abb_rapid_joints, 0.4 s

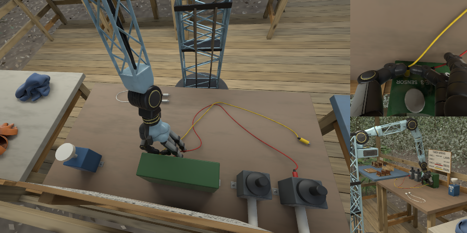R joints 23 71 13 96 2 -7 -115, 791 -130 51, 39 7 -92, -4 100 5, 6, tips 0 -17 160, 30 94 176, 0 12 161, -30 95 176. Torso joints 812. Camera 967 37 698, -48 -17 -86, -13 98 -13
MoveAbsJ [23.4,71.2,12.7,95.6,1.8,-6.9,-115.0], vmax, fine, tool0;
g_MoveTo 5.7;
Set_thumb [0.0,-16.8,160.0];
Set_index [30.3,94.3,176.2];
Set_middle [0.0,12.2,161.3];
Set_ring [-30.3,94.9,176.0];
Set_torso [812.1];

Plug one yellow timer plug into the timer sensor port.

MoveAbsJ [23.3,71.1,12.7,95.6,1.7,-7.0,-115.0], vmax, fine, tool0;
g_MoveTo 15.8;
Set_thumb [0.0,-22.9,158.8];
Set_index [30.3,120.6,160.0];
Set_middle [0.0,20.3,159.6];
Set_ring [-30.3,118.3,162.0];
